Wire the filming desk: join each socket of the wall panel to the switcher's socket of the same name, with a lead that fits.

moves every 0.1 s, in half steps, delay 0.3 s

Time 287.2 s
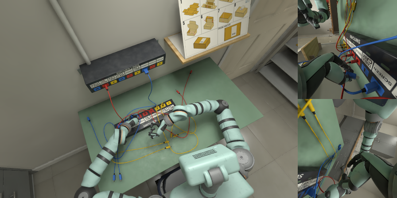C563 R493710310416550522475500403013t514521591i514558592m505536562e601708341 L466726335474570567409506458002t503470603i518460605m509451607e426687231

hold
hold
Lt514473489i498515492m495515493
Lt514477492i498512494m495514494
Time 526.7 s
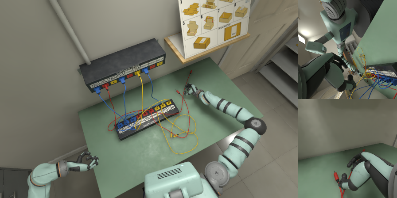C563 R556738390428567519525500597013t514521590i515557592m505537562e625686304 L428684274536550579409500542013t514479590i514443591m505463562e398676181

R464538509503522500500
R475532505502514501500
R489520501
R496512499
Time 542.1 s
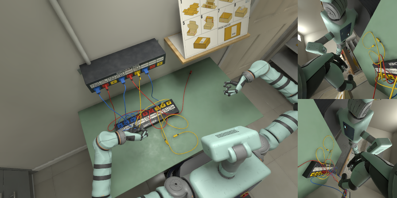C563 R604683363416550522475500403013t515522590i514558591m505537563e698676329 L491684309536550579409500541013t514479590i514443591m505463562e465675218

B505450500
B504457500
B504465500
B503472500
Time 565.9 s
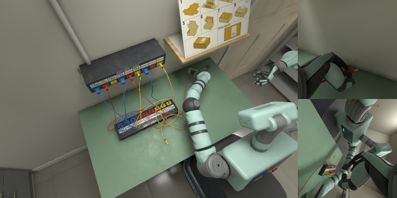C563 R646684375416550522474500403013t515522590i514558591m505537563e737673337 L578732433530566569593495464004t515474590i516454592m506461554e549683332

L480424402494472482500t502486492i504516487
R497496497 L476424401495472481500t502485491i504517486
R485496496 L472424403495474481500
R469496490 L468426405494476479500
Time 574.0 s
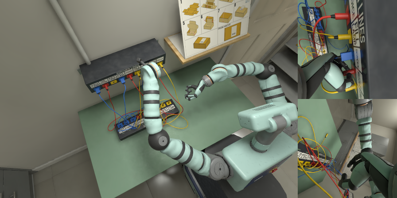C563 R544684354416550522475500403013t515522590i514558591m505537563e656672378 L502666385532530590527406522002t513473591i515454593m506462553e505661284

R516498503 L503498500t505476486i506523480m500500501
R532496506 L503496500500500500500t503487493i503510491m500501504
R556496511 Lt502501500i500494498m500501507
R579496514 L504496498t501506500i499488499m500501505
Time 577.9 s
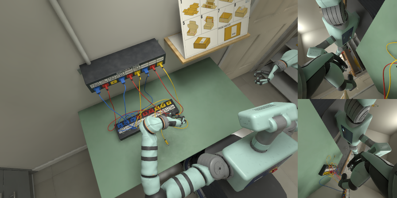C563 R646684375416550522474500403013t515522590i514558591m505537563e736672338 L532684321536550579409500542013t514478591i514443592m505463563e501679229

B499517500
B498529500
B497540500
B496549500
B495555500
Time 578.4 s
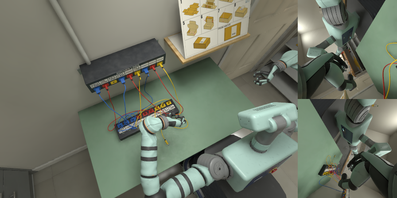C563 R643684374416550522474500403013t515522590i514558591m505537563e730672335 L529683320536550578409499542013t514478591i514443592m505463563e494679226

B494560500
B495563500
B495563500
B495560500
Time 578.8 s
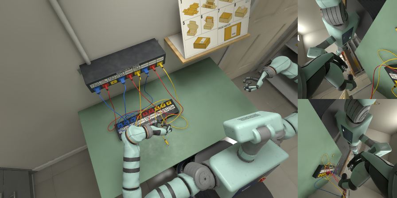C563 R619684360416550522474500403013t515522590i514558591m505537563e709672322 L505684306536550579409500542013t514478591i514443592m505463563e473679214

B495555500
B496548500
B497540500
B497530500
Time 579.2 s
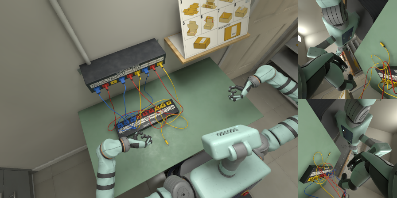C563 R597683348417551522474500403013t515522590i514558591m505537563e686672309 L484684294537550579409500542013t514478591i514443592m505463563e450679201

B498518500
R507498501
hold
hold
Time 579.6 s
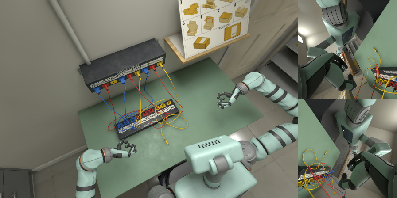C563 R583683340417551522474500403013t515522590i514558591m505537563e674672302 L469684286537550579409500542013t514478591i514443592m505463563e438679194

hold
hold
hold
hold
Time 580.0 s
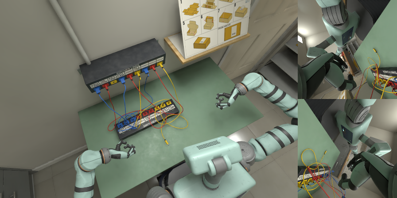C563 R584684340416550522474500403013t515522590i514558591m505537563e674672302 L470684286536550579409500542013t514478591i514443592m505463563e438679194

L503496500
hold
hold
L504500498494498498500
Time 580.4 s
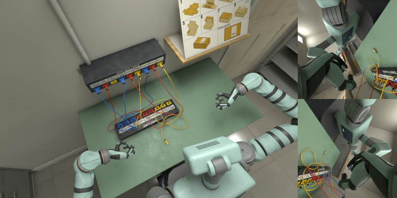C563 R583683340416550522474500403013t515522590i514558591m505537563e674672302 L470684286536550579409500542013t514478591i514443592m505463563e438679194

L510502501484494497500
L517506504471488494500
L526512506461482491500
L535516508455480488500
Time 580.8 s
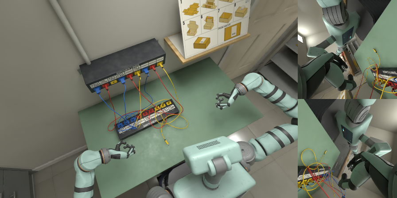C563 R583683340416550522474500403013t515522590i514558591m505537563e674672302 L470684286536553577409503541013t514478591i514443592m505463563e438679195

L541520511451478487500
L544522513449476486500
L547524513449476486500
L551528514449476486500
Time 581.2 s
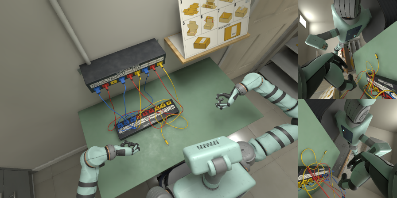C563 R583684340416550522474500403013t515522590i514558591m505537563e674672302 L476688288531572562405520524013t514478591i514443592m505463563e436677200

L552530515449474486500
L555534515449474486500
L557538516449474486500
L557542519446472486500e497486560
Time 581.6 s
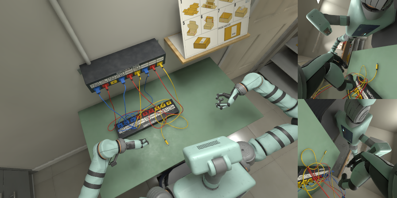C563 R583684340416550522474500403013t515522590i514558591m505537563e674672302 L487696291531589535406534495013t514478591i514443592m505463563e434674209

L557548519445470485500e500486565
L557554519442468485500e500492568
L554560519442468485500e504496574
L547566521442468485500
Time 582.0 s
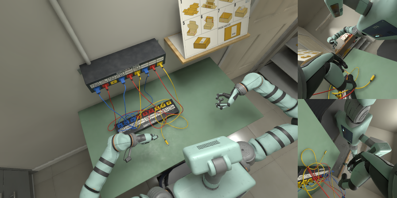C563 R583684340416550522474500403013t515522590i514558591m505537563e674672302 L500705294537593504415535462013t514478591i514443592m505463563e433672221

L539570522440466484500
L527574520448470485500
L514578517458476488500
L503574513471482494500
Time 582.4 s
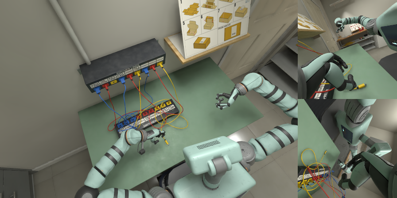C563 R583684340416550522474500403013t515522590i514558591m505537563e674672302 L512719299550582473431519430013t514478591i514443592m505463563e434672238

L495564509484490497500
L493546505494496498500
L493526502500498500500
L496510499
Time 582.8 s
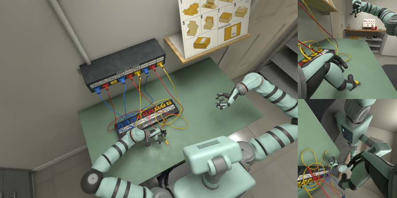C563 R583684340416550522474500403013t515522590i514558591m505537563e674672302 L515736302562568460445501417013t514478591i514443592m505463563e435679248

hold
hold
hold
hold
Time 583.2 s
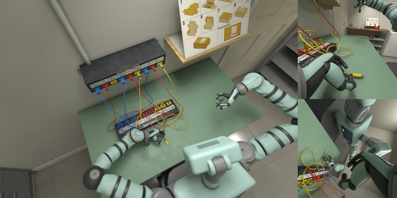C563 R583683340416550522474500403013t515522590i514558591m505537563e674672302 L514741303562567460446500416013t514478591i514443592m505463563e434681248

L509504495500504500500
L519510490500510500500
L528518485500516500500
L535524483500518500500
L530526486500514500500
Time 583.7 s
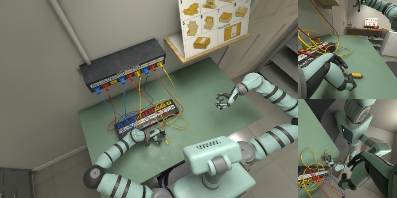C563 R583684340416550522474500403013t515522590i514558591m505537563e674672302 L516743302561567457443500418013t514478591i514443592m505463563e435682251

L517524489500508500500
L508516491
L502510494
L501506496
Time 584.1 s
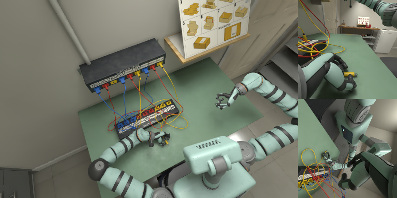C563 R583684340416550522474500403013t515522590i514558591m505537563e674672302 L522749299556567451434500425013t514478591i514443592m506464562e437686257

L500502497500500500500
L500500497t499501500i500501500
Lt500498499i501504499m499500500
Lt500495498i501506498m500500497
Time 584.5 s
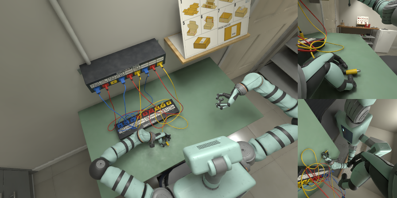C563 R583684340416550522474500403013t515522590i514558591m505537563e674672302 L522750299556567451434500425013t514478590i514443591m506463562e437687258

Lt500494498i501507498
Lt499501501i499497501m500500502
L500498497t499503502
Lt499505502
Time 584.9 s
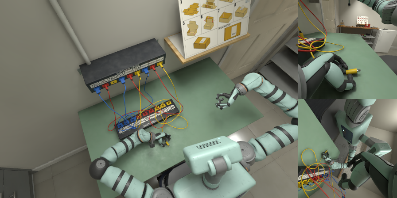C563 R583684340416550522474500403013t515522590i514558591m505537563e674672302 L522750299556567451434500425006t515475589i515449590m505463559e437687258

Lt499504501i499496501m500500503
Lt499504501
Lm500499503
hold
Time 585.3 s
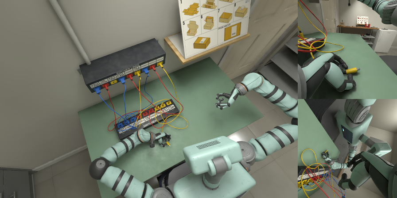C563 R583684340416550522474500403013t515522590i514558591m505537563e674672302 L522750299556567451434500425012t515478591i514444591m505464561e437687258

hold
Lt499501500
hold
hold
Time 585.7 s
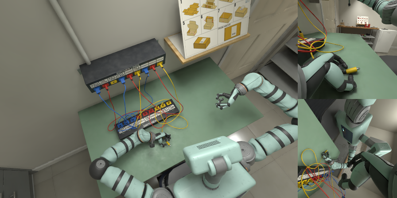C563 R583684340416550522474500403013t515522590i514558591m505537563e674672302 L522750299556567451434500425014t514480591i514443591m505463563e437687258

L500492497
L501486496500504500500t499500500
L502482494500514500500t500499500
L504482493500522500500i500501500m500500499
L504488493500524500500
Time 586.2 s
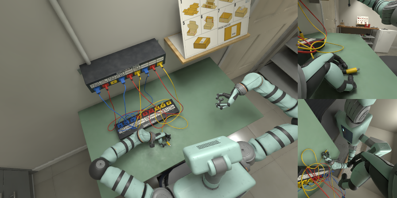C563 R583684340416550522474500403013t515522590i514558591m505537563e674672302 L522749299555567450433500426015t514480591i514442592m505463564e437686258

L502492494500518500500
L500496497500510500500
hold
Lt500499500
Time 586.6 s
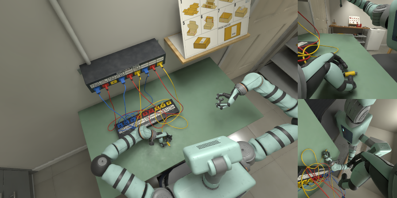C563 R583684340416550522474500403013t515522590i514558591m505537563e674672302 L523747297547567442422500437014t514479591i514442592m505463563e439685262

L501496498
hold
L500498497
hold
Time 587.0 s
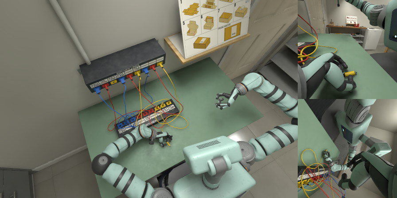C563 R583684340416550522474500403013t515522590i514558591m505537563e674672302 L523747297546567441421499438013t514479591i514443592m505463563e440685262

L501498496
L506500492501502498500
L511504491
L509510492500502500500
L505514494500502500500
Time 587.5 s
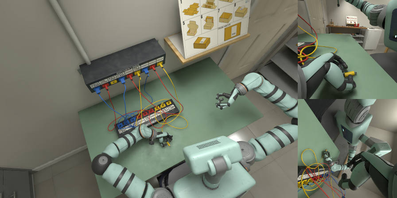C563 R583684340416550522474500403013t515522590i514558591m505537563e674672302 L523747297546567441421500439013t514478591i514443592m505463563e440685262

L504512495
L501508496
Lm500501500
hold
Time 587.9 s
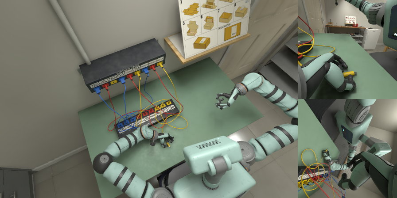C563 R583684340416550522474500403013t515522590i514558591m505537563e674672302 L525750296545567441420500440013t514479591i514443592m505463563e440687264

hold
hold
Li500502500
Li501505500
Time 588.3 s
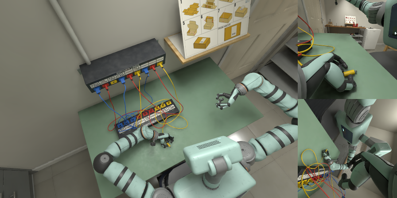C563 R583684340416550522474500403013t515522590i514558591m505537563e674672302 L525750296545567441420500440013t515478591i514443592m505463563e440687264

hold
Li500505500
Lt499500500i500505500
L500500497i500505500
Li500505500
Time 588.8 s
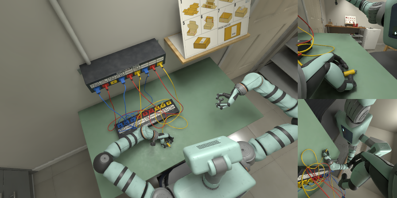C563 R583684340416550522474500403013t515522590i514558591m505537563e674672302 L525750296545567441420500440010t515478591i515447592m505464562e440687264

Li500505500
Li500505500
Li501505500
Lt499496499i500502498
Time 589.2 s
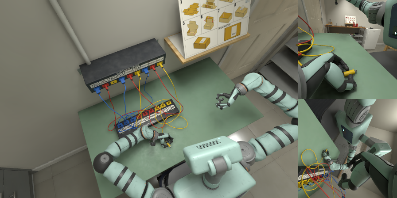C563 R583684340416550522474500403013t515522590i514558591m505537563e674672302 L525750296545567441420500440008t515478590i515453592m505464562e440688264

Lt500489496i502508494m500500498
Lt501482492i503513489m500500497
Lt501481491i504515489
Lt501480490i504517488m500500497
